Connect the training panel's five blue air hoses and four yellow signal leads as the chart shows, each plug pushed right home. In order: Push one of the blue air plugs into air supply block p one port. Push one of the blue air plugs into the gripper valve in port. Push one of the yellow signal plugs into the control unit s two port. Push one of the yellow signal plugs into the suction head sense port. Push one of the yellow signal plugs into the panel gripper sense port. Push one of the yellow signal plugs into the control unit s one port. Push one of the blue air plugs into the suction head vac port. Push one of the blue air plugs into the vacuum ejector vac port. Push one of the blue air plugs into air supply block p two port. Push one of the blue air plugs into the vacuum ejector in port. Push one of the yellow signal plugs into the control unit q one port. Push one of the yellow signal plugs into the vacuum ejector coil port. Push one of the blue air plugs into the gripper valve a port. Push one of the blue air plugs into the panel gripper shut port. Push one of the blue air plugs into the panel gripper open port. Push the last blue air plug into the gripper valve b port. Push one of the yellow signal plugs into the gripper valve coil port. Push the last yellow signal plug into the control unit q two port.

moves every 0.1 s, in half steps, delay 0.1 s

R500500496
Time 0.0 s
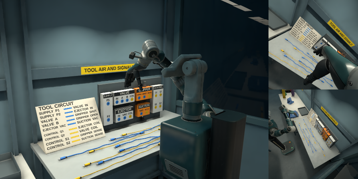C512 R499555529500600500434500575096t515488623i521606624m504606625r487607622l472604602e570550554

R500496496
R499488497e502490501
R499476497e502478501
R500466496e501468503
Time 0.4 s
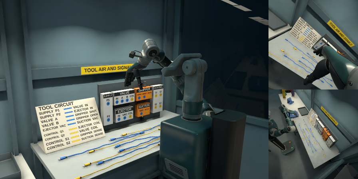C512 R499553530500600499434500575096t515488623i521606624m504606625r487607622l472604602e570549554

R500458496e502460501
R499448494e501454498
R499448497e499456497
R499456497e500462500
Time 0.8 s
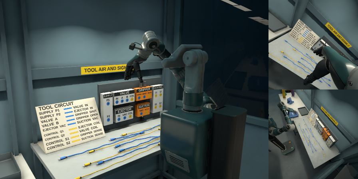C512 R499543529500600499434500575096t515488623i521606624m504606625r487607622l472604602e570541553

R499460497e502464501
R500462496e502464501
R500462496e501464503
R500460496e501462503
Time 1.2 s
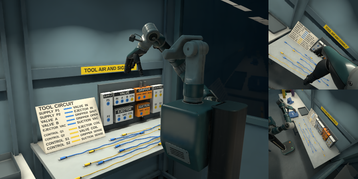C512 R499535529500600499434500575096t515488623i521606624m504606625r487607622l472604602e570532553

R499456497e502460501
R500458496e502462501
R499460494e502462501
R499462494e502462501
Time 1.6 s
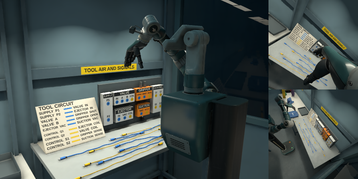C512 R499526530500600499434500575096t515488623i521606624m504606625r487607622l472604602e570523553

R499460497e502462501
R499460497e502464501
R500464496e501466503
R500462496e501462503
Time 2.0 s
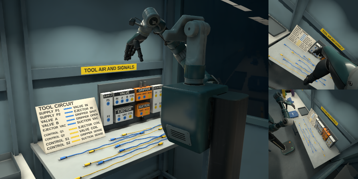C512 R499517530500600499434500575096t515488623i521606624m504606625r487607622l472604602e570515553

R500456496e502458501
R500456496e502460501
R500462496e502464504
R498472496e504468505
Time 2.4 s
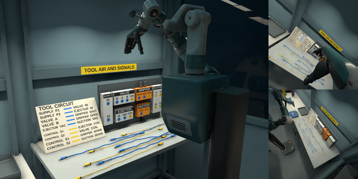C512 R499509529500600499434500575096t515488623i521606624m504606625r487607622l472604602e570506553

R498484496e504480505
R500494496
hold
hold
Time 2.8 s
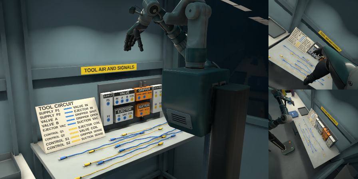C512 R499506530500600499434500575096t515488623i521606624m504606625r487607622l472604602e570501554

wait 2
B500499500
B502495502
B506487506
B511479510
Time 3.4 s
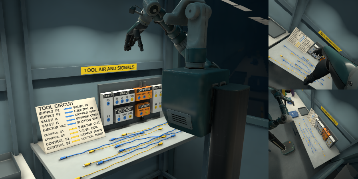C512 R499506530500600500434500575096t515488623i521606624m504606625r487607622l472604602e570501555

B514471513
B517464515
B520458518
B523455520
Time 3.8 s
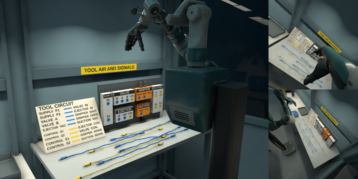C512 R501506539500600499431501573096t515488623i521606624m504606625r487607622l472604602e571501567

B524452521
B524450522
B525449523
B525450522
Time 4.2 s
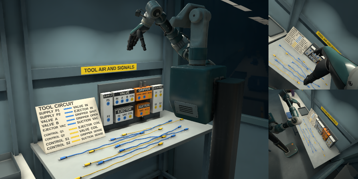C512 R503506557500600499427500568096t515488623i521606624m504606625r487607622l472604602e572501588

B523453521
B521456520
B519461518
B516466515
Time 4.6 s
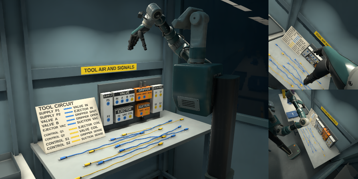C512 R505506574500600499422501563096t515488623i521606624m504606625r487607622l472604602e570501609

B513473511
B509480508
B505489505
hold
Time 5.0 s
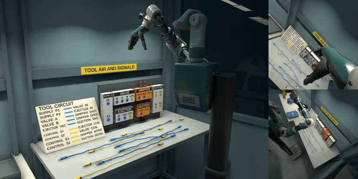C512 R505506585500600499420501560096t515488623i521606624m504606625r487607622l472604602e569501622

hold
hold
hold
hold
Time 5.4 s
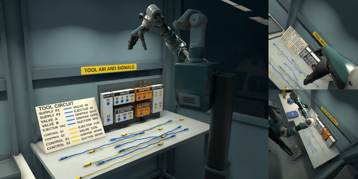C512 R505505584500600500420500560096t515488623i521606624m504606625r487607622l472604602e569501623

hold
hold
hold
hold
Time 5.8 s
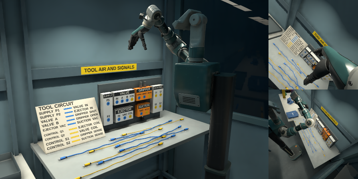C512 R505506585500600499420501560096t515488623i521606624m504606625r487607622l472604602e570501623

E495512
R501500499 E484538
E472568
E464587
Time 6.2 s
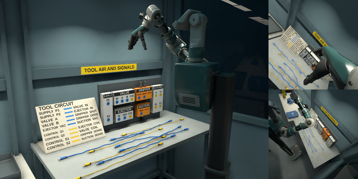C512 R505506585500600499420500560096t515488623i521606624m504606625r487607622l472604602e570501623

E465585
E475561
hold
hold
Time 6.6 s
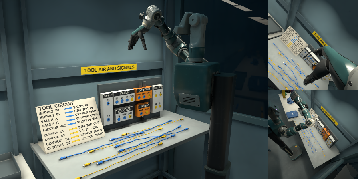C512 R505506585500600499420500560096t515488623i521606624m504606625r487607622l472604602e570501623

hold
hold
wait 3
Ri499500500m500496500
Ri497500500m500476497r500484501l500495502
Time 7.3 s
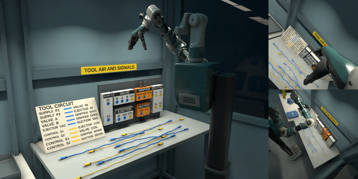C512 R505506585500600499420500560096t515488623i521606624m504606625r487607622l472604602e570501623

Ri496500500m501450480r500456492l502471507
Ri495500500m502447456r502439465l506443491
Rm502468458r503455448l507443463
Rm501489476l504470455
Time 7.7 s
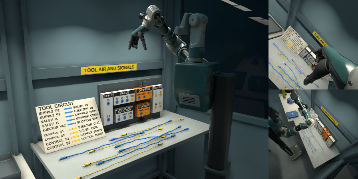C512 R505506585500600499420500560077t515488623i517605624m505554602r488558610l474569608e570501623

Rm500498493l500494469
Rm500499495l500500491
Rr500500496l501500496
hold
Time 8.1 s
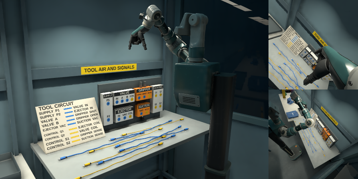C512 R505506585500600499420500560072t515488623i515605624m506544577r490540570l478538562e570501623

Rr500500498
R498502492497500501500r500500499
R496506488494498501500
R492510480492496502500
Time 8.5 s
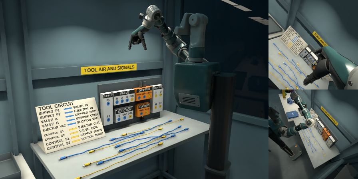C512 R505506585500600499420501560072t515488623i515605624m506544575r490540567l479539560e569501623

R487514472484494502500
R484520463479490503500
R483524457474490502500
R484526448467488502500
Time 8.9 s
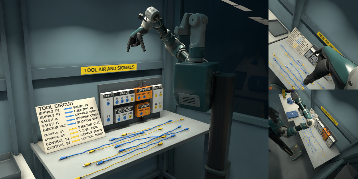C512 R502509579499599488417506556072t515488623i515605624m506544575r490540566l479539560e567505624

R483524438461488501500
R485524432457488500500
R488520425450488500500
R493516421442488497500
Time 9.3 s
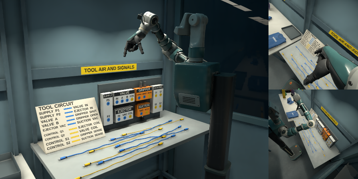C512 R498514567501592462413519545072t515488623i515605624m506544575r490540566l479539560e563513625

R500506421436490496500
R504496421431492492500
R509484425424492488500
R514470432418492482500e491586503
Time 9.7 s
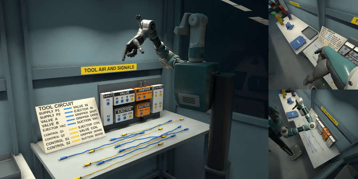C512 R498515549507565425411538525072t515488623i515605624m506544575r490540566l479539560e558527627

R516456443413492479500e492586497
R517444461408494473500
R517434482404494468500
R510428507399492460500
